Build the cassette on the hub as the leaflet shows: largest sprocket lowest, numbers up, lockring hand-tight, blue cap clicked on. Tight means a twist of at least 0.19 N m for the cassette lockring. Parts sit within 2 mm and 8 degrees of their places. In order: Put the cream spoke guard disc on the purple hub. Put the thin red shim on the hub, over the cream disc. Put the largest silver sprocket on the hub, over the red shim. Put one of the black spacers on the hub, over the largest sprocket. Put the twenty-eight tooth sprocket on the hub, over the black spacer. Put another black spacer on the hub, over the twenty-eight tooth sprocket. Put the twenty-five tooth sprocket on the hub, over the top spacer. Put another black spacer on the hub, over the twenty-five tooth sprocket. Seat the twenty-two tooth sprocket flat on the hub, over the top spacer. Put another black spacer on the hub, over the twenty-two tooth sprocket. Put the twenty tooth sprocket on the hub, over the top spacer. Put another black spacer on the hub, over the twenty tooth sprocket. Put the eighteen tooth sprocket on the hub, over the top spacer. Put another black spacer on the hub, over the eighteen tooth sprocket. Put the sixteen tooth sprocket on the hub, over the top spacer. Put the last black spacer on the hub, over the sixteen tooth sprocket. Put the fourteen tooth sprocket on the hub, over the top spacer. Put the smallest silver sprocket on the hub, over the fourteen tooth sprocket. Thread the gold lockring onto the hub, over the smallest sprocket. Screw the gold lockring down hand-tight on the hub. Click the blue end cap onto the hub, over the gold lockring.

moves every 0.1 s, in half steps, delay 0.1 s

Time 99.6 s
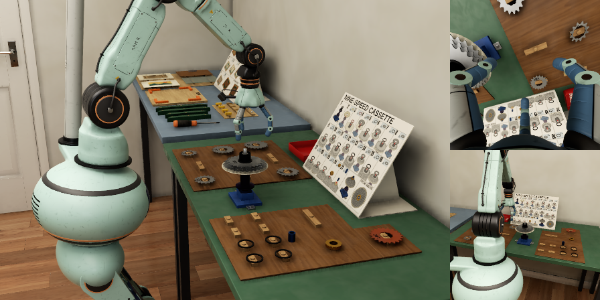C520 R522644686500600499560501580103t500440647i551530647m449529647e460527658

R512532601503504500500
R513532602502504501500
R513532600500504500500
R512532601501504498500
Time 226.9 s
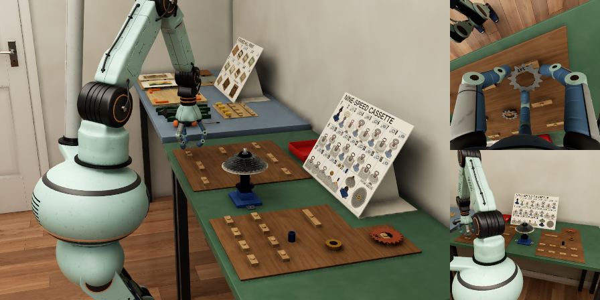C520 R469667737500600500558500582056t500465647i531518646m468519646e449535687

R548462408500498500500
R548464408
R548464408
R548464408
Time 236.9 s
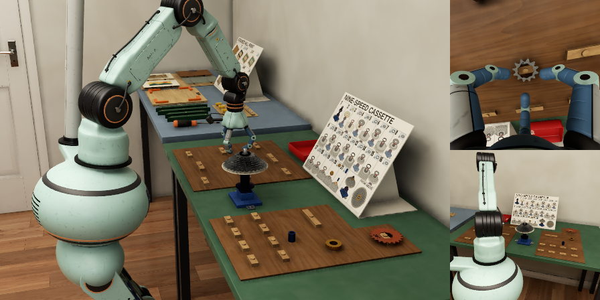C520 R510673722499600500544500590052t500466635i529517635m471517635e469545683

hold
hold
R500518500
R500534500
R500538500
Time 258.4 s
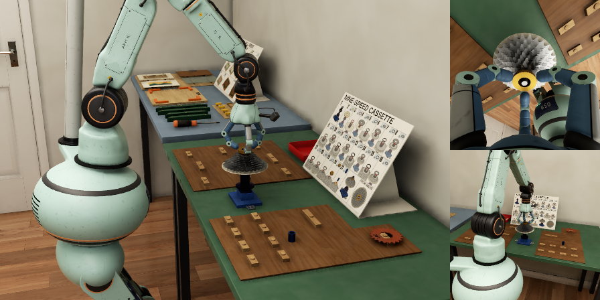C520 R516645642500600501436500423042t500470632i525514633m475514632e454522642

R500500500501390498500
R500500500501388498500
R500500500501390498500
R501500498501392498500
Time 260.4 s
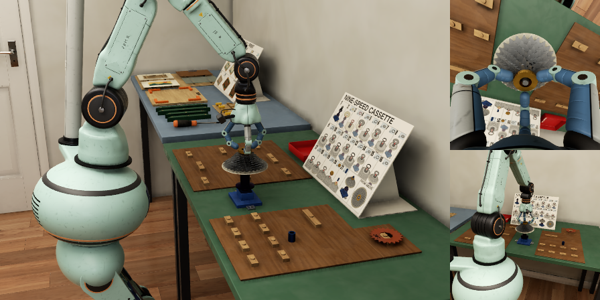C520 R516645642499600501470499595042t500470632i525514633m475514632e454522642

R500500500501390498500
R500500500501390498500
R500500500501398498500
R500500500501436498500
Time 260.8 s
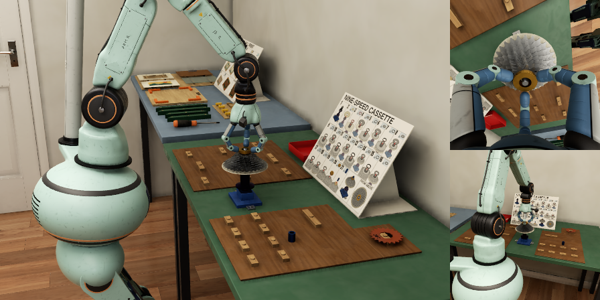C520 R516645642499600501410499543042t500470632i525514633m475514632e454522642

R500500500500476500500
hold
Rt500506500i496498500m504498500
hold
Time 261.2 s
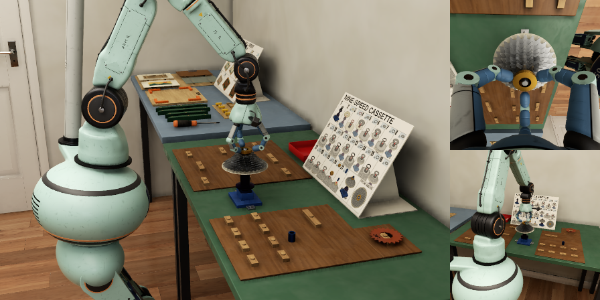C520 R516645642499600500403499524042t500470632i525514633m475514632e454522642

Ri496498500m504498500
Rt500503500i496498500m504498500
Rt500498500i496498500m500501500
Ri498499500
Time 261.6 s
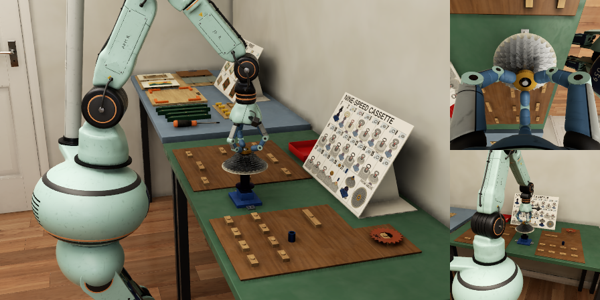C520 R516644642499600500403499525034t500474632i520512633m477513633e454522642

Rt500501499i497498498m504498498
Rt500503498i496498497m506497497
Ri495498497
Rt500503499
R500502500500508500500i494497497m506496497
R500502500500546500500t500504499m507496497
R500502500499588502500t500505498i493496496m508495496
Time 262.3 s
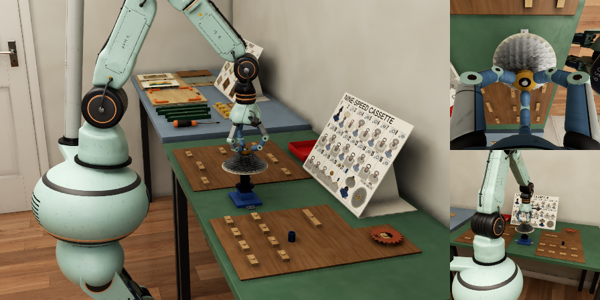C520 R516645642499600501405499531033t500475632i521511632m478513632e454522642

R501502498499608502500i492496496
R501502498499612502500t500506497i491496495m509494495
R500502500499610502500i490495494m509493495
R500502500499610502500
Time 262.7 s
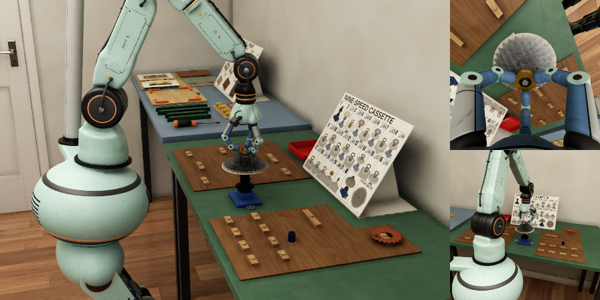C520 R516645642499600501455499589033t500475632i521511633m478514632e454522642

R501502498499612502500t500506497
R501502498499610502500
R501502498499610502500
R501502498499610502500
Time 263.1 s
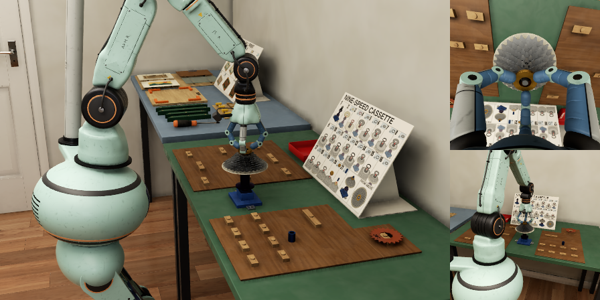C520 R516645642500600501535499594033t500475632i521511633m479514632e454522642

R501502498499610502500
R501502498499610502500
R501502498499612502500i489497494m508492495
R501502498499612502500
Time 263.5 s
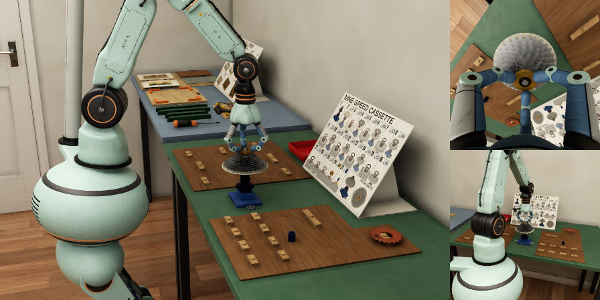C520 R516645642500600501593500538033t500475632i522510633m479514632e454522642

R501502498499610502500
R501502498499610502500
R500502497499612502500
R500502497499612502500
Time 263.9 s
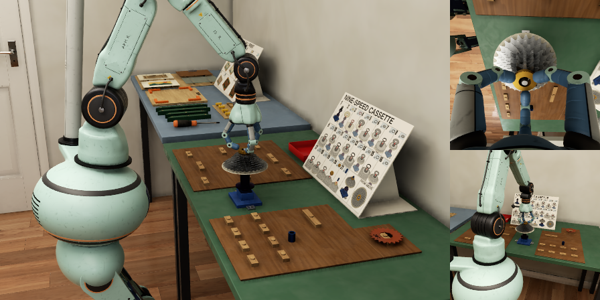C520 R516645642500600500591501458033t500474633i521510632m479513632e454522642

R500502497499612502500
R500502497499612502500
R498502499499610502500
R498502499499610502500
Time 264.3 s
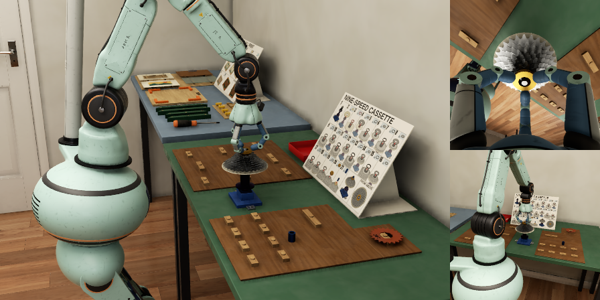C520 R516645642499600501529501404033t500474633i521510632m478513632e455522642

R498502499499610502500
R500502500497612500500
R500502500497610500500
R500502500499610502500
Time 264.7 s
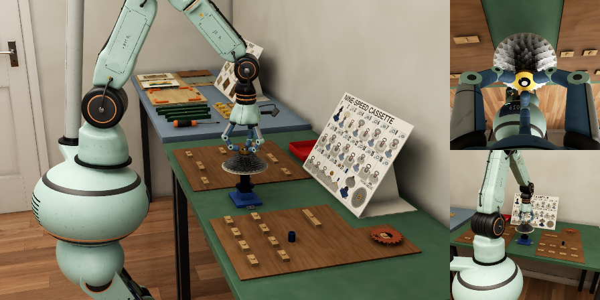C520 R516645642499600500450500414033t500474632i521511632m478513632e455522642

R500502500499612502500
R500502500499604502500
R500502500500564500500
hold
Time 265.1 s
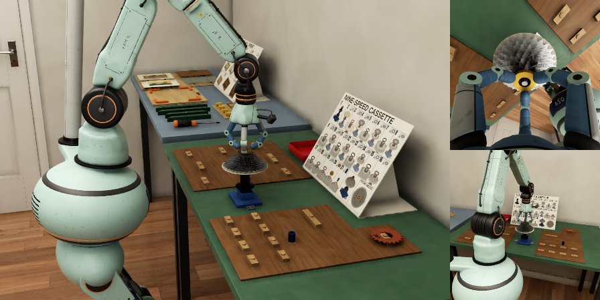C520 R516645642499600501404500473033t500475632i520511632m478513633e454522642

hold
R500502500499500502500t500507496i490497496m509492495
hold
hold
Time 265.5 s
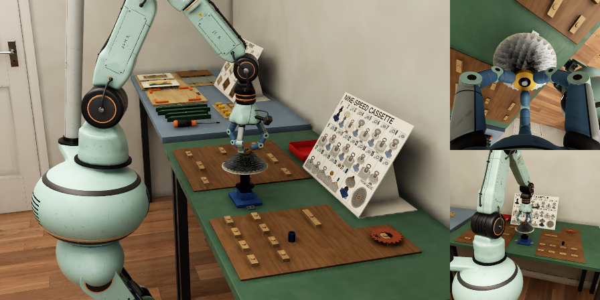C520 R516645642499600501403499477033t500475632i520511632m478513633e455522642

Rt500506497i492498497m507494496
Rt500502499i498499499m503498499
Rt500499500i501500500m499501500
Rt500496500i503502500m497502500
Ri504502500
Ri503502500
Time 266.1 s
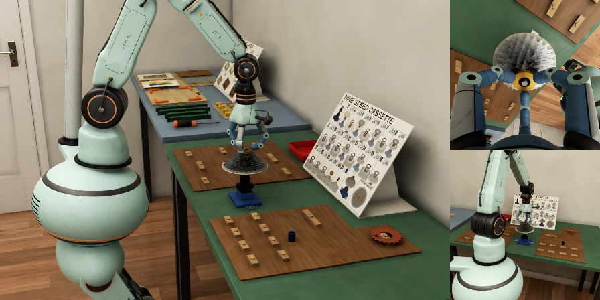C520 R516645642499600501403499477037t500472632i521512632m476513633e455522642

Ri503502500
hold
R500500500500492500500
R500500500501454498500
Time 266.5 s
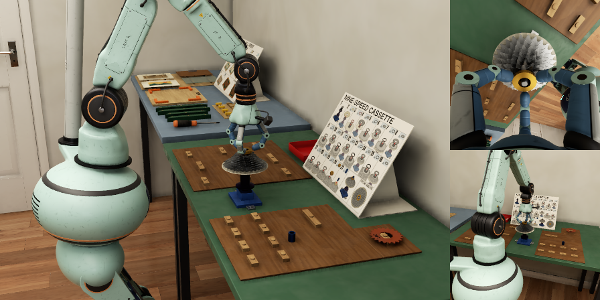C520 R516645642499600501403499475042t500470632i525514632m475514633e455522642

R500500500501414498500
R500500500501394498500
R500500500501390498500
R500500500501388498500
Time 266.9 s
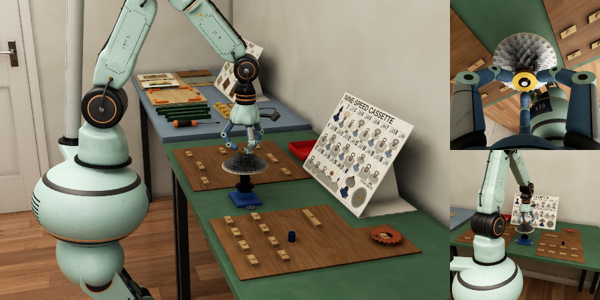C520 R516645642499600501445500417042t500470632i525514632m475514633e455522642

R500500500501390498500
R500500500501390498500
R500500500501392498500
R500500500501390498500
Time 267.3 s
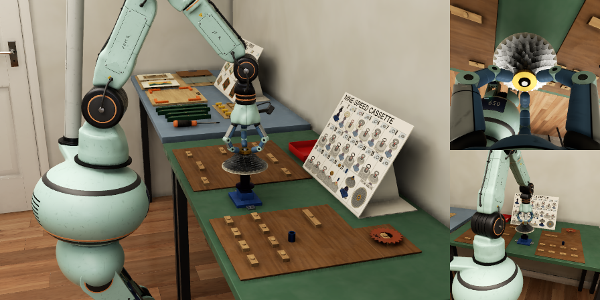C520 R516645642500600501524501403042t500470632i525514632m475514633e454522642

R500500500502390501500
R500500500502390501500
R501500498501390498500
R501500498501390498500
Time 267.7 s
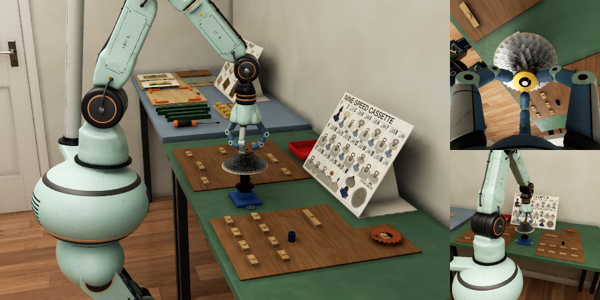C520 R516645642499600501588501452042t500470632i525514632m475514633e455522642

R500500500501390498500
R500500500501390498500
R500500500501392498500
R500500500500390500500
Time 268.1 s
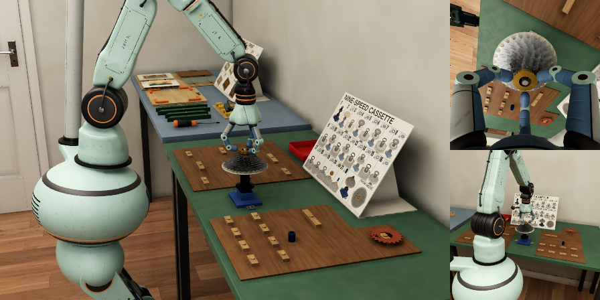C520 R516645642500600501595500532042t500470632i525514632m475514633e454522642

R500500500500390500500
R500500500503390500500
R500500500503390500500
R500500500501390498500
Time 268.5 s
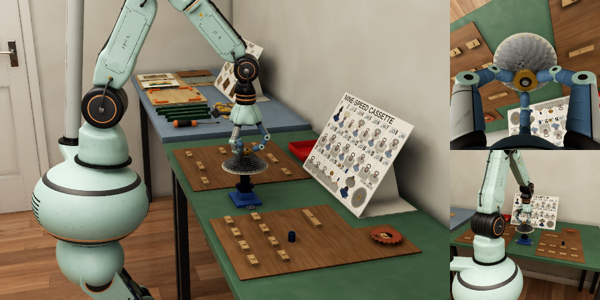C520 R516645642499600501549499587042t500470632i525514632m475514633e455522642

R500500500501390498500
R500500500501390498500
R500500500501390498500
R500500500501390498500
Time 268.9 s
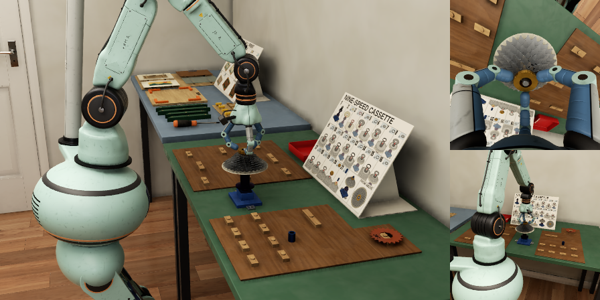C520 R516645642499600501460499592042t500470632i525514632m475514633e455522642

R500500500501390498500
R500500500501390498500
R500500500501398498500
R500500500501436498500
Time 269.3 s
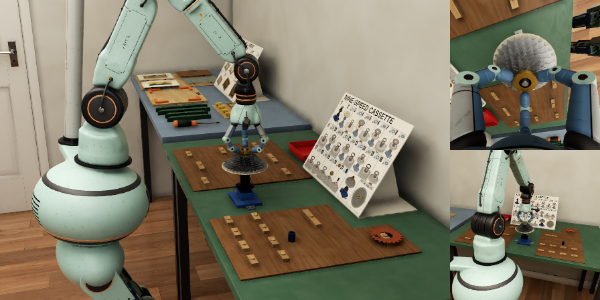C520 R516645642499600501409499542042t500470632i525514632m475514633e455522642

hold
hold
Rt500506501i496498501m505498500
hold
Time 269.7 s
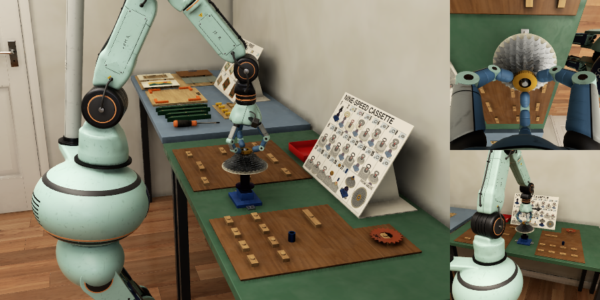C520 R516645642500600501403499525041t500471632i525514632m475514633e455522642

Rt500506500i496498500m505497500
Rt500504500i495497500m500499500
Rt500500499i497499498m502498498
Rt500502498i495497497m506497497
R500502500500508500500
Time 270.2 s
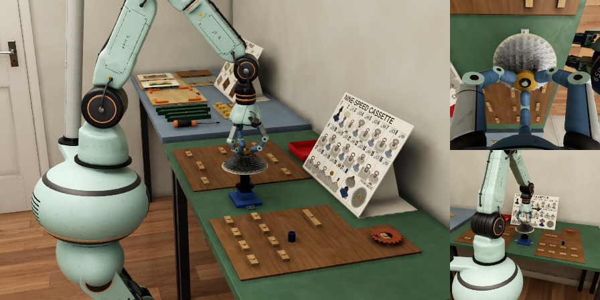C520 R516645642500600501403499525034t500476633i521512633m478513633e454522642

R500502500499546502500
R500502500499586502500m505497497
R502502501499604502500i495499498
R500502500499610502500m505496497
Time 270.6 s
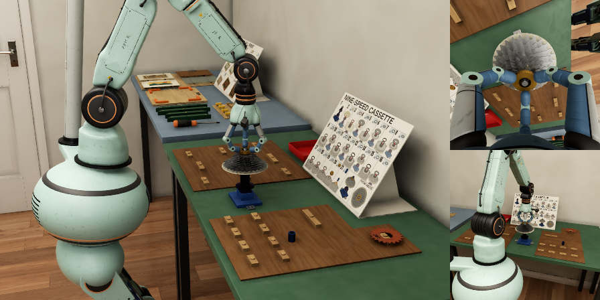C520 R516645642499600501430499571033t500476632i522511632m478513633e455522642

R501502498497610500500
R503502500497610500500
R503502500499610502500i494498498m506495497
R501502498499610502500t500503498i493498497
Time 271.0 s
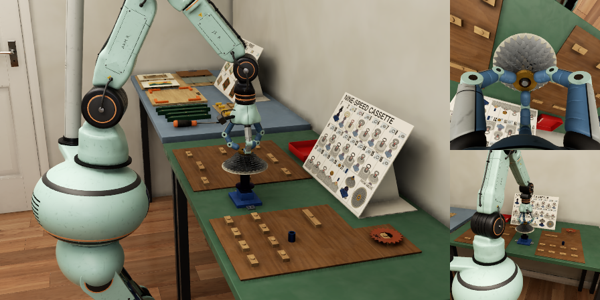C520 R516645642500600501505499600033t500476632i522512632m478514632e455522642

R501502498499610502500i492498496m507494496
R501502498499612502500t500504498i491497496m508493496
R501502498499610502500i490497495m508493495
R501502498499610502500t500505497m509493495
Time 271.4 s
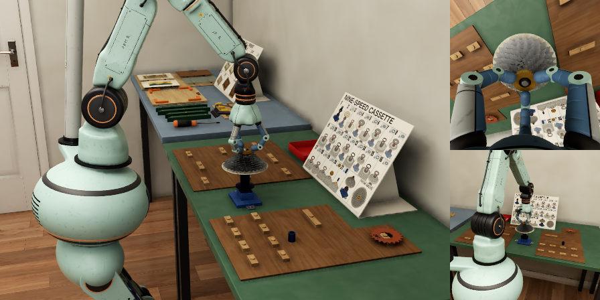C520 R516645643499600501570500572033t500476632i522512632m478513632e455522642

R501502498499610502500
R502502497499612502500
R500502497499610502500
R500502497499608502500
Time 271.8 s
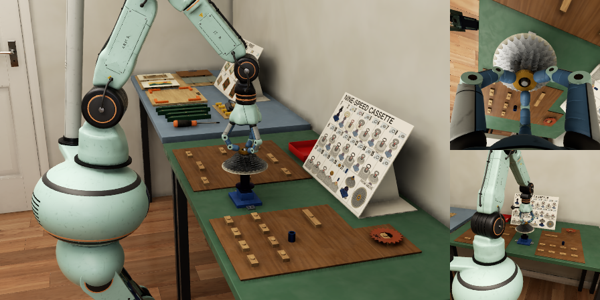C520 R516645643499600501599501487033t500475632i522511632m479513632e455522642

R500502497499610502500
R500502497499610502500
R500502497499612502500
R498502499499610502500
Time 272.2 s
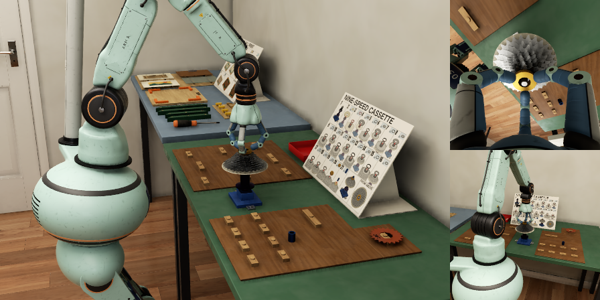C520 R516645642499600501557501418033t500475632i522511632m478512632e455522642

R498502499497610500500
R498502499499610502500
R498502499499610502500
R498502499499610502500
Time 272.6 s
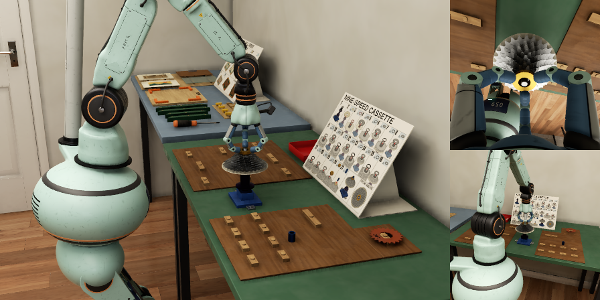C520 R516645642500600501478501403033t500475632i522511632m478512632e455522642

R498502499499610502500
R500502500499610502500i490498496m509493494
R500502500499608502500
R500502500499604502500
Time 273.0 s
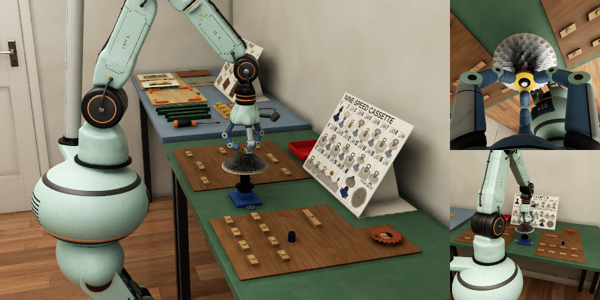C520 R516645642500600501413500450033t500475632i521512632m478512633e455522642

R500502500499566502500
hold
hold
hold
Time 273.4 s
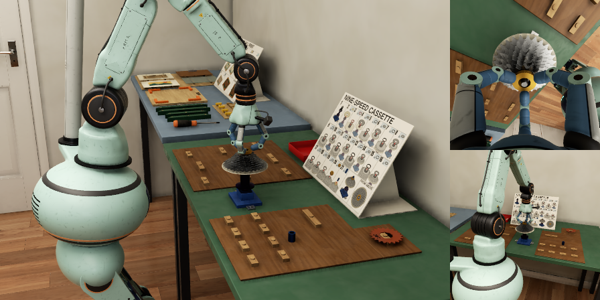C520 R516645642499600501403500477034t500475632i521512632m477512633e455522642

Rt500503499i496499499m505496498
Rt500501500i499500500m501500500
Rt500498500i502501500m498501500
Rt500496500i503502500m497502500
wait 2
Ri502501500
hold
R500500500500476500500
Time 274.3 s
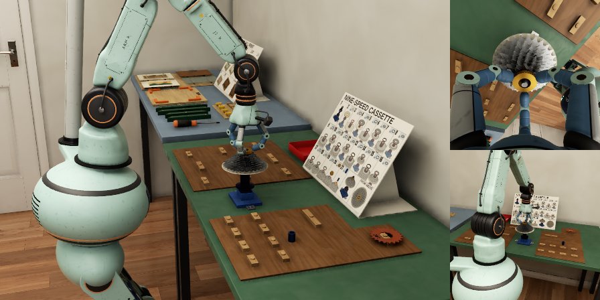C520 R516645642499600501403500477041t500471632i524514632m474514633e455522642

R500500500501432498500i501500501
R500500500501400498500t500500501
R500500500501392498500
R500500500501392498500
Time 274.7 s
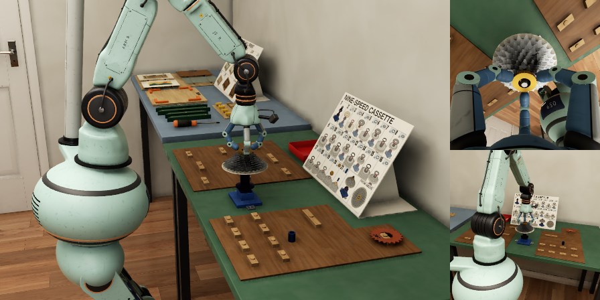C520 R516645642500600501422500437042t500471632i525514633m474514633e455522642

R500500500501390498500
R500500500501388498500
R500500500502390501500
R500500500502390501500
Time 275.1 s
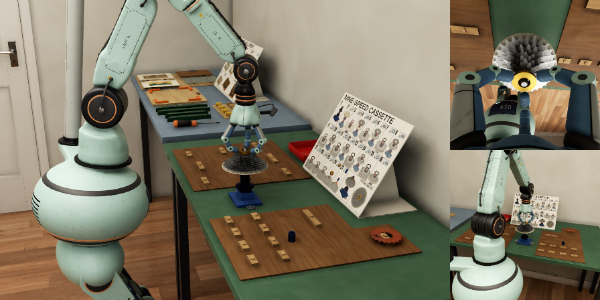C520 R516645642500600501503501400042t500471633i525514633m474514633e455522642

R500500500501390498500
R500500500501390498500
R500500500501392498500
R500500500501390498500
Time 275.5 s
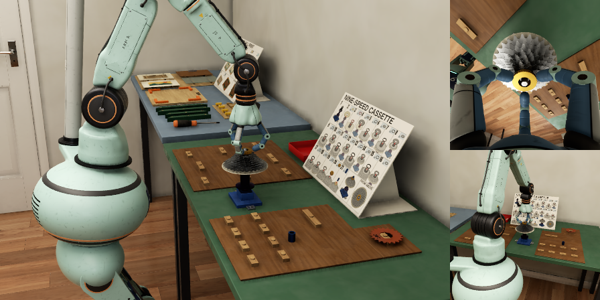C520 R516645642499600500576501435042t500471633i525514633m474514633e455522642

R500500500501388498500
R500500500503388500500
R500500500502390501500
R500500500500392500500
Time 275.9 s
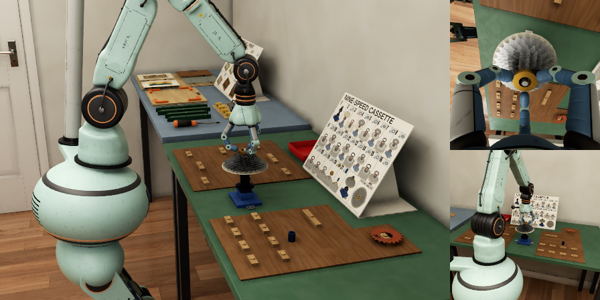C520 R516645642499600501599500512042t500471633i525514633m474514633e455522642

R500500500501390498500
R500500500501392498500
R500500500501390498500
R500500500501390498500
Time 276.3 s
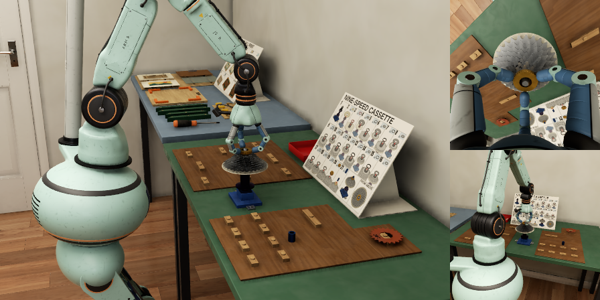C520 R516645642499600501558500581042t500471633i525514633m474514633e455522642

R500500500501390498500
R500500500501390498500
R500500500501390498500
R500500500500390500500
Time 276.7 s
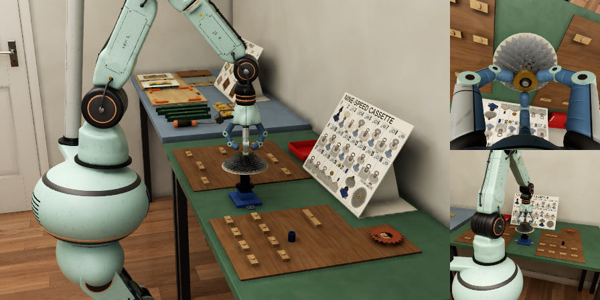C520 R516645642500600501480499598042t500471633i525514633m474514633e455522642

R500500500500390500500
R500500500501390498500
R500500500501392498500
R500500500501416498500
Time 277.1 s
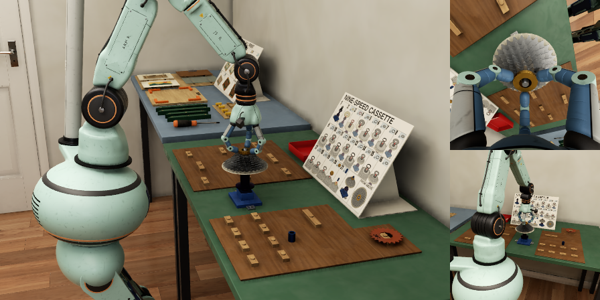C520 R516645642499600501414499551042t500471633i525514633m474514633e455522642

R500500500500460500500
R500500500500490500500
R500500500
Rt500506500i495498500m505498500
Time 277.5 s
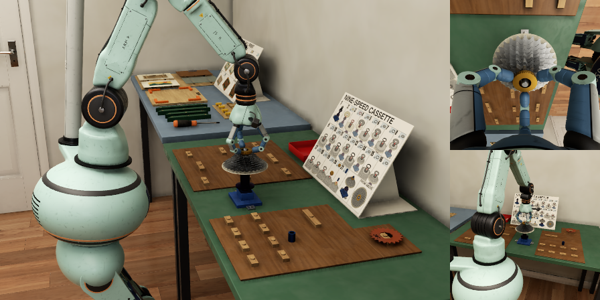C520 R516645642499600500403499525042t500471633i525514633m474514633e455522642

hold
Ri495497500m505498500
Rt500499500i495497500m501500500
Rt500500499i498499499m502499499
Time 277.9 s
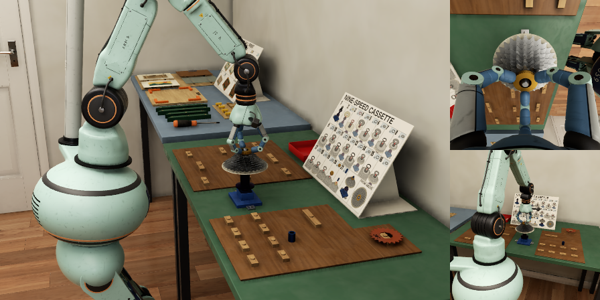C520 R516645642500600501403499525034t500475633i521512633m478513633e455522642

Rt500503498i495497497m506497497
R500502500500524500500t500504498
R500502500500568500500m506497497
R500500500499598502500m505496497
R500500500499610502500
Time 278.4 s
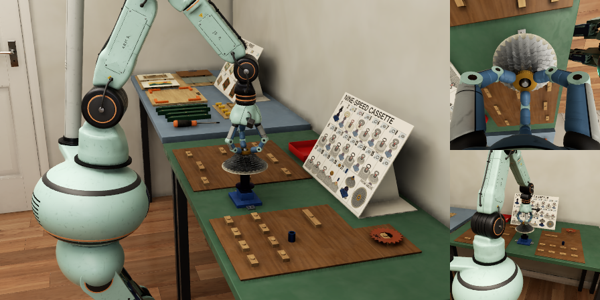C520 R516645642500600501416499555033t500475632i521511633m478513633e455522642

R500502500499612502500i494499497
R500502500499610502500
R502502501499610502500m505495498
R503502500499610502500m505495497
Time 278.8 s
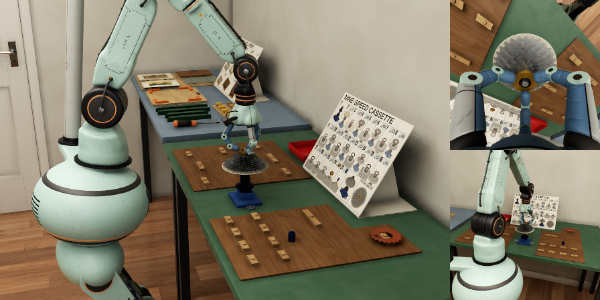C520 R516645642500600501484499599033t500475632i521511633m479513632e455522642

R503502500499612502500t500504498i492498496m506494497
R501502498499610502500
R501502498499610502500t500505498i490498495m507493496
R501502498499610502500
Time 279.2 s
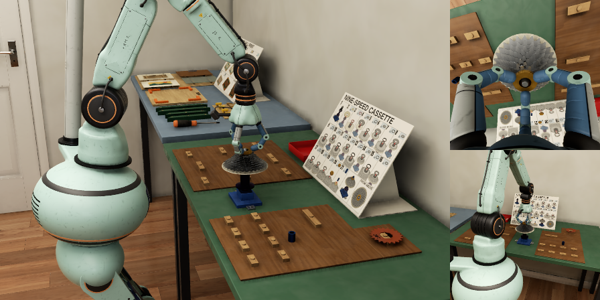C520 R516645642499600501562500578033t500475632i522511633m479513632e455522642

R501502498499610502500t500506497i489497494m508492495
R501502498499610502500
R502502497499610502500
R502502497499610502500
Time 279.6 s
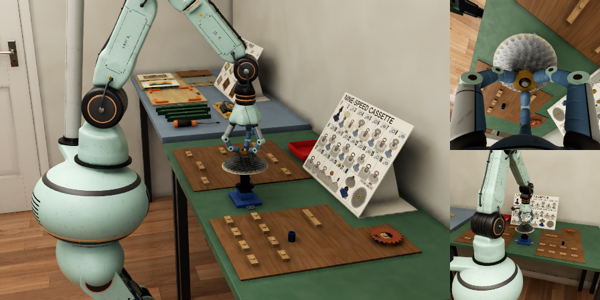C520 R516645643499600501600501507033t500475633i522511633m479513632e455522642

R501502498499610502500
R500502497499610502500
R500502497499610502500
R500502497497612500500i488498494m508492495
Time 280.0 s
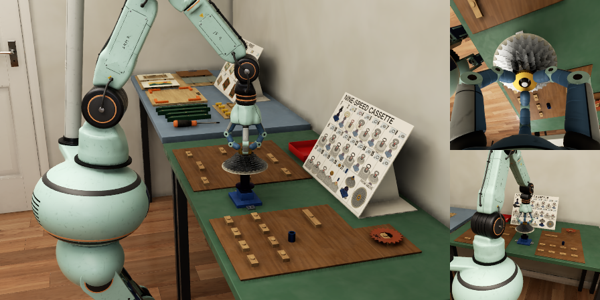C520 R516645643499600501580501440033t500475633i521511632m479513632e455522642

R500502497497608500500
R500502497500608500500
R500502497500612500500
R498502499499612502500
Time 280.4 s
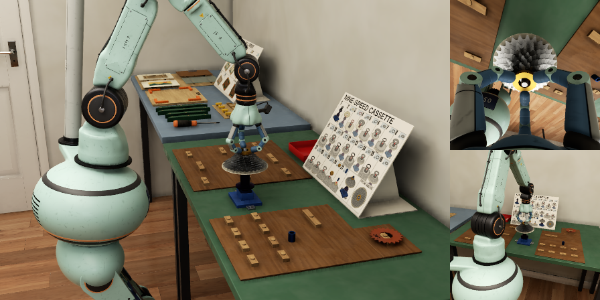C520 R516645642499600501509501400033t500474633i521511632m478512632e455522642

R498502499499610502500
R498502499499608502500
R498502499497610500500
R500502500497610500500
